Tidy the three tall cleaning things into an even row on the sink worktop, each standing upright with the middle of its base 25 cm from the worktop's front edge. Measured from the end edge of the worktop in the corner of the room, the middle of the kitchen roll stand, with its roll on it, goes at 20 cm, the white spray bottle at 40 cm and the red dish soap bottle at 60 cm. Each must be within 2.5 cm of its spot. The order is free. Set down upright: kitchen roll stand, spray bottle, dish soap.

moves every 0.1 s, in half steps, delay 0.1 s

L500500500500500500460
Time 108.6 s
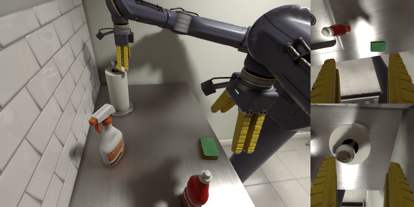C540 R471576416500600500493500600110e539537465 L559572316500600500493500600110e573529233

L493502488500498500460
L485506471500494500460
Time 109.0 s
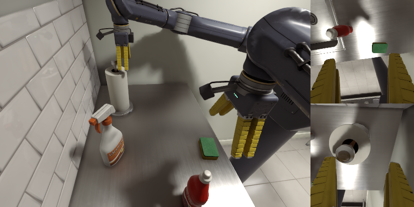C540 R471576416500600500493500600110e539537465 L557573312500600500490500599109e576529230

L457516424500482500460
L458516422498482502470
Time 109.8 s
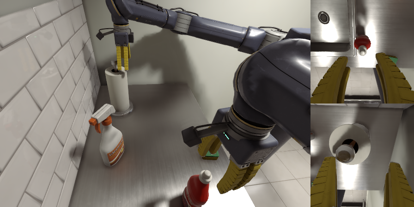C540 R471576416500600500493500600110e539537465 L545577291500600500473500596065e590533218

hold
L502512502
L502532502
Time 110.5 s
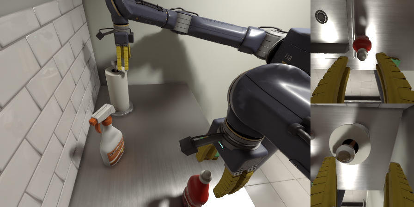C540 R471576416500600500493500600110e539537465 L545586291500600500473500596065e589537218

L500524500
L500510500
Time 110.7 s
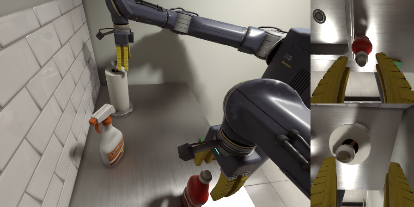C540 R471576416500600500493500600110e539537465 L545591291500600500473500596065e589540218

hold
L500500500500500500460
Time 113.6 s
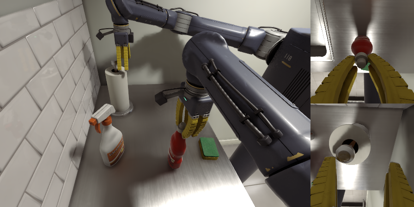C540 R471576416500600500493500600110e539537465 L533585326500600500473500596025e562537245

hold
hold
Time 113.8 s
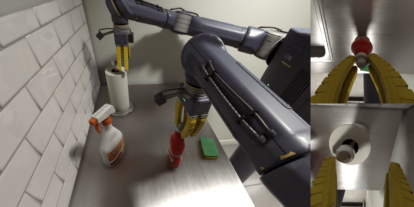C540 R471576416500600500493500600110e539537465 L533586326500600500473500596025e561537245

L500508500
L500520500
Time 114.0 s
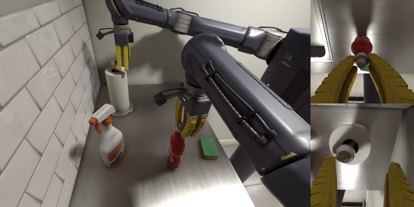C540 R471576416500600500493500600110e539537465 L533586326500600500473500596025e561537245

L500524500
L500518500
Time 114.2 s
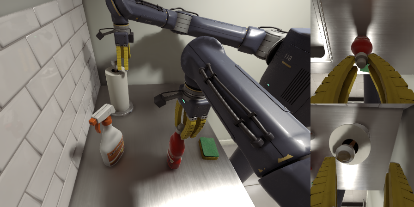C540 R471576416500600500493500600110e539537465 L533588326500600500473500596025e561538245

L500512500
L502512500500500500539
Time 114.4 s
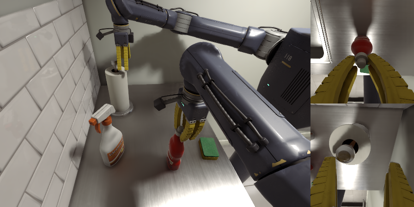C540 R471576416500600500493500600110e539537465 L533591326500600500473500596025e561540245

hold
hold
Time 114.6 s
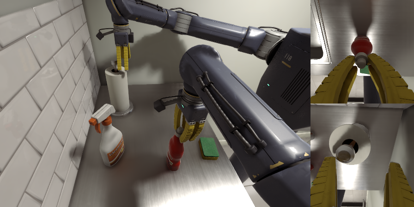C540 R471576416500600500493500600110e539537465 L533592326500600500473500596025e561541245

hold
hold
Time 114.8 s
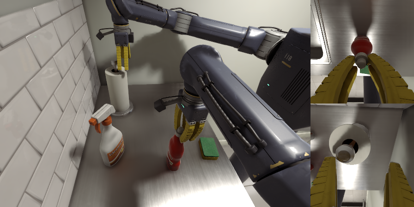C540 R471576416500600500493500600110e539537465 L533592326500600500473500596028e561541245

L500502500
hold
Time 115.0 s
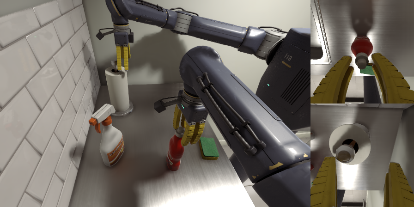C540 R471576416500600500493500600110e539537465 L533592326500600500473500596054e561541245

hold
hold
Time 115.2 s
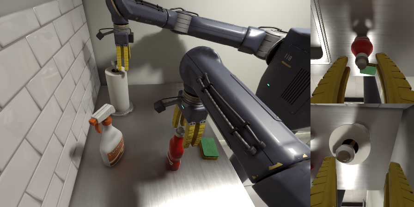C540 R471576416500600500493500600110e539537465 L533592326500600500473500596065e561541245

hold
L500478500
L496452500500498500500e500476504
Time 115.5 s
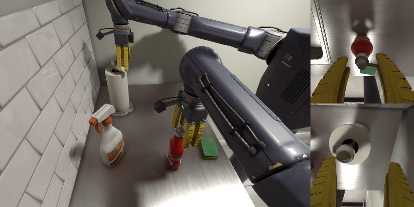C540 R471576416500600500493500600110e539537465 L533592326500600500473500596065e561541245

L480434501500492500500
L460428504500486500500
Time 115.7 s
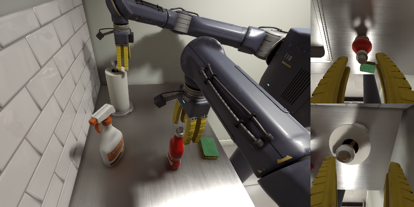C540 R471576416500600500493500600110e539537465 L533586326500600500472500596065e561538245

L438436507500476500500
L424450507500468500500
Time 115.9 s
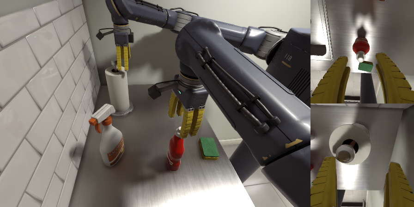C540 R471576416500600500493500600110e539537465 L527578327500600500466500594065e561534247

L416464506500464500500
L414468506500464502500
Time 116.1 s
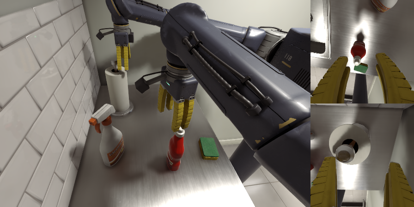C540 R471576416500600500493500600110e539537465 L519573327501600500454500589065e559529251

L414470508498464502500e476482549
L414470508498464502500e476484555
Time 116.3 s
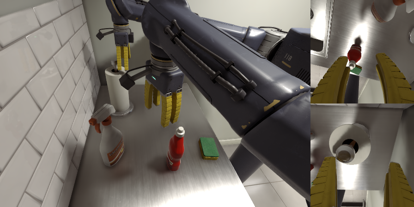C540 R471576416500600500493500600110e539537465 L510570328501600501443500582065e557527256

L412470508500464502500
L412472506500464502500
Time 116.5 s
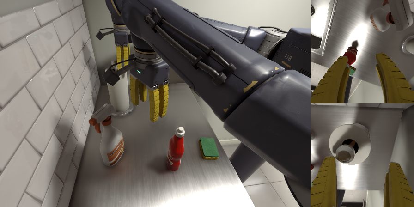C540 R471576416500600500493500600110e539537465 L501567329501600500432500574065e554525262

L410478506500464502500
L408484508498464502500
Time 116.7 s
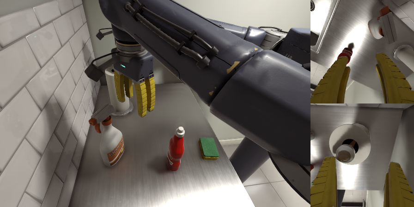C540 R471576416500600500493500600110e539537465 L491564329501600501423500564065e552522268

L410492508498466502500
L418500508498468502500
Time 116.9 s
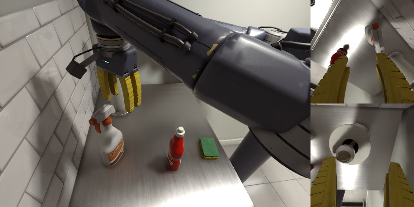C540 R471576416500600500493500600110e539537465 L482562330501600500416501553065e549520277

L434510505498476504500
L454516504498484504500
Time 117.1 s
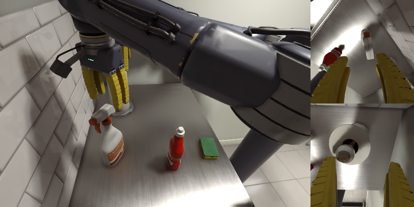C540 R471576416500600500493500600110e539537465 L473562331501600500410501544065e547520287

L476514501500492502500
hold
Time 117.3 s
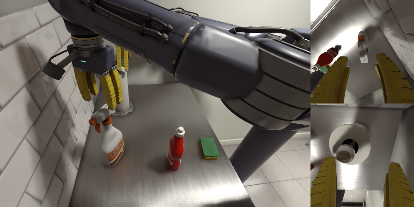C540 R471576416500600500493500600110e539537465 L470564331501600500408501539065e545521293

hold
hold
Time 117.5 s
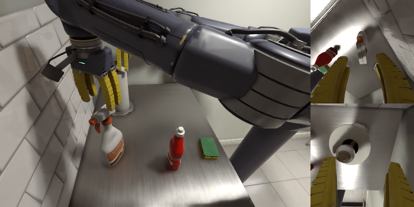C540 R471576416500600500493500600110e539537465 L469564331501600501408500539065e545521294

L498518500
L498536500500498500500
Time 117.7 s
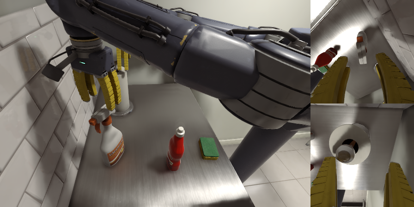C540 R471576416500600500493500600110e539537465 L469564331500600500408500539065e545521294

L500548500e493538486
L500548502
